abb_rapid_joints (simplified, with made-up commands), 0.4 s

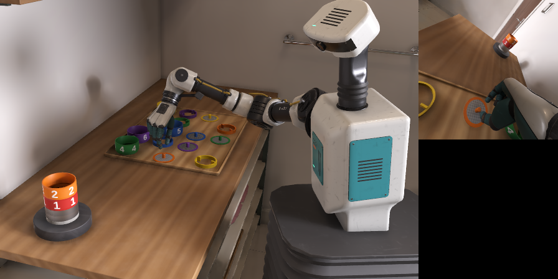R joints 33 63 85 93 -92 -53, 477 -491 864, 0 0 -100, 57 82 0, 12, tips 15 28 124, 15 65 126, 7 44 74, -10 40 66, -21 39 60. Torso joints 227. Base. Camera 451 944 1543, -8 -90 -42, -100 7 4
MoveAbsJ [33.3,63.3,84.9,92.6,-91.6,-53.4], v10, fine, tool0;
g_MoveTo 11.9;
Set_thumb [14.8,27.6,124.2];
Set_index [15.3,65.3,125.7];
Set_middle [6.5,43.7,73.8];
Set_ring [-9.8,40.0,66.2];
Set_little [-20.9,38.7,59.8];
Set_torso [226.7];
Set_base [0.0,0.0,0.0];

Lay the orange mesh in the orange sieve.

MoveAbsJ [30.3,61.3,83.4,90.9,-88.9,-56.4], v100, fine, tool0;
g_MoveTo 4.1;
Set_thumb [14.8,32.6,124.2];
Set_index [15.3,59.3,125.7];
Set_middle [6.5,43.8,73.1];
Set_ring [-9.9,40.0,65.7];
Set_little [-20.6,38.6,59.9];
